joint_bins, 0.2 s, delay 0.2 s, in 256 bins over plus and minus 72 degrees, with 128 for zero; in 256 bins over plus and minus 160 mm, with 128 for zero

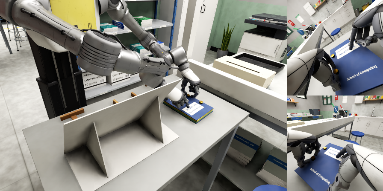R joints 78 12 -95 83 -153 48 -51, 565 209 38, -1 53 -85, 100 -1 -2, 74, tips 8 -12 132, 16 108 135, 7 47 81, -11 43 72. L joints 12 48 -33 114 22 -62 41, 583 314 30, 4 -1 -100, -99 13 -4, 13, tips 16 -30 122, 18 -72 123, 7 -47 80, -11 -44 72. Torso joints 828. Base. Camera 832 -529 565, -46 70 -55, 82 57 4

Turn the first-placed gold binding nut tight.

128 128 128 128 128 128 128 144 128 128 128 128 128 128 128 128 128 128 128 128 128 128 128 128 128 128 128 17 128 127 128 128 130 128 128 128 128 128 128 128 128 128 128 128
